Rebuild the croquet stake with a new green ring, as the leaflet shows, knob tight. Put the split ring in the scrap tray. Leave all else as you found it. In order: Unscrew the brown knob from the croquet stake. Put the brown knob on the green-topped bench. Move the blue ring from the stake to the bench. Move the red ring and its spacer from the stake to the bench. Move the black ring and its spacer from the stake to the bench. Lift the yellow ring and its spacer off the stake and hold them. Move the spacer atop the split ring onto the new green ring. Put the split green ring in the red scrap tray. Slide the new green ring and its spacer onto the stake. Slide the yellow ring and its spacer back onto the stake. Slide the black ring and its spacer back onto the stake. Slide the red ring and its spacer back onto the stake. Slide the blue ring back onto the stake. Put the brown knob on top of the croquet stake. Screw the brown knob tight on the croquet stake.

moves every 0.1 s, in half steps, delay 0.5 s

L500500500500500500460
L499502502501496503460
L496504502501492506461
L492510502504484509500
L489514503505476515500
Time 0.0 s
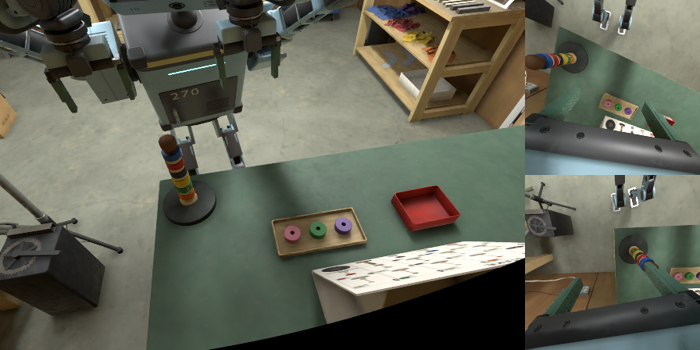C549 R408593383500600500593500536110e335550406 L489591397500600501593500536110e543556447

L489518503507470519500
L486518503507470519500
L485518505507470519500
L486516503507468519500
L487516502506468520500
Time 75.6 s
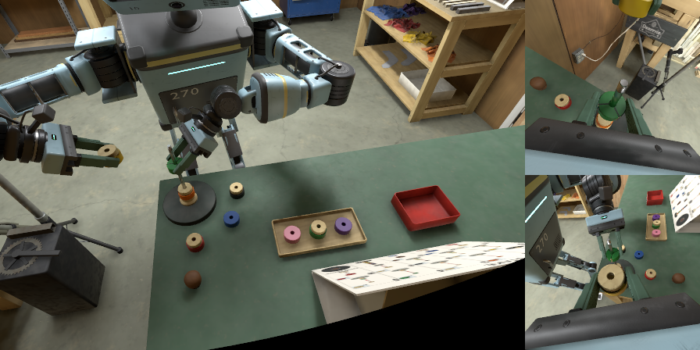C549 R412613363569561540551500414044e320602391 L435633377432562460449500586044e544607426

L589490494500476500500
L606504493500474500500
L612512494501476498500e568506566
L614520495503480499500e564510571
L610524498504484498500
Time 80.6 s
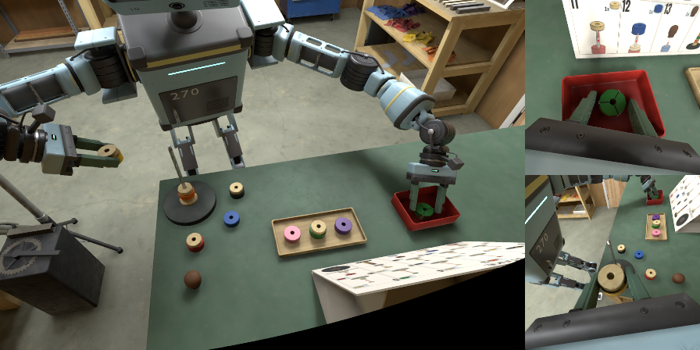C549 R412613363569561540551500414044e320602391 L607676364490576436401500516056e571623463

L497436508
L491422511500502500506
L471432505497508501500e515466526
L443458497496512502500
L416482491493518503500
L400494487492522505500
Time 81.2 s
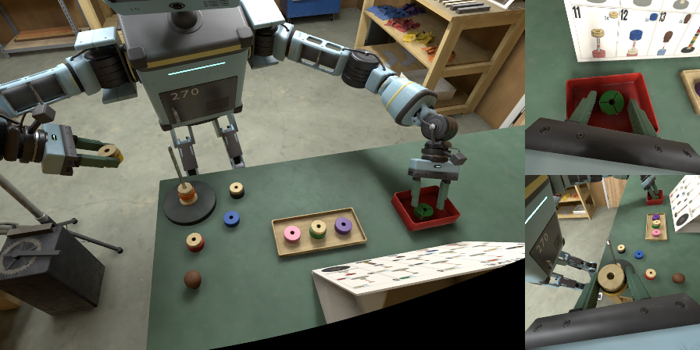C549 R412613363569561540551500414044e320602391 L607671365490576436401500516056e572621465

L394498486492522505500
L391496482492522505500
L392500485492524505500
L392500485491524504500
L392498485491522504500
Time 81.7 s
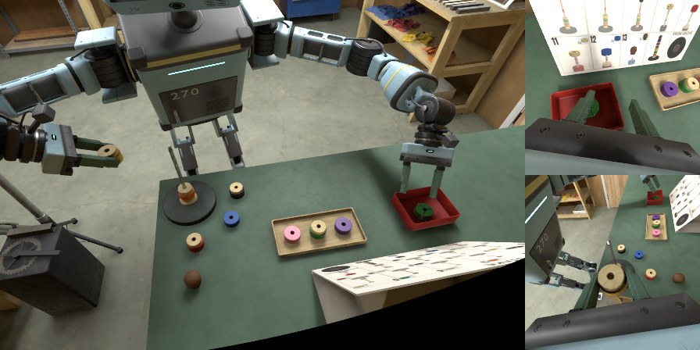C549 R412613363569561540551500414044e320602391 L593659365482574435404500526062e576615472

L391498486492522505500e494506482
L394498486492522505500e493502477
L398500486492522505500e490512478
L413516488493520503500e489520477
L436534493494514501500
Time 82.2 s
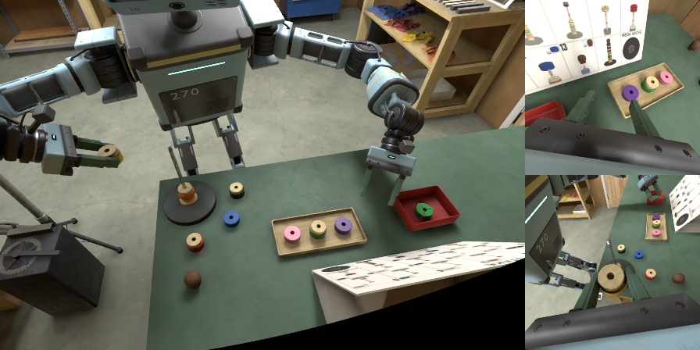C549 R412613363569561540551500414044e320602391 L564658360466568435411500546062e576618473

L463540496496508502500
L487536499
L498522499
hold
hold
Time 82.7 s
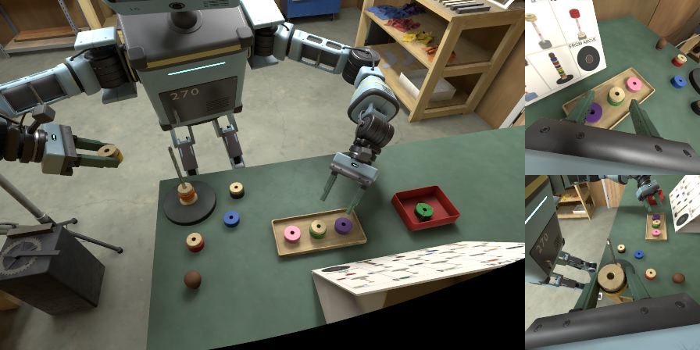C549 R412613363569561540551500414044e320602391 L538660357452563439421500562062e573621467

L502500501
hold
hold
L495510492
L489522484
L478540475
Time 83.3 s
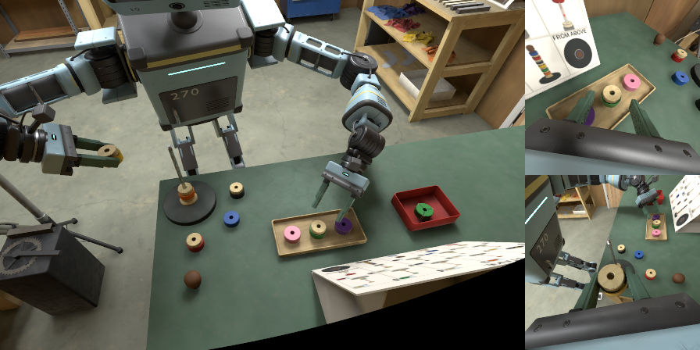C549 R412613363569561540551500414044e320602391 L535666357450561439423500564062e572625466

L472550469
L477546472
L486530482
L494514491
hold
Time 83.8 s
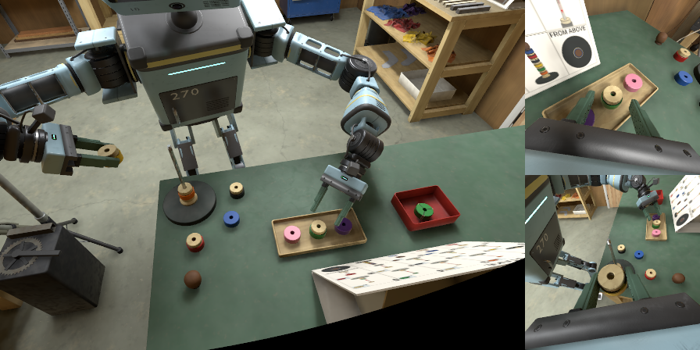C549 R412613363569561540551500414044e320602391 L533669354450562439423500564062e571626464

hold
L500500500500500500466
hold
hold
hold
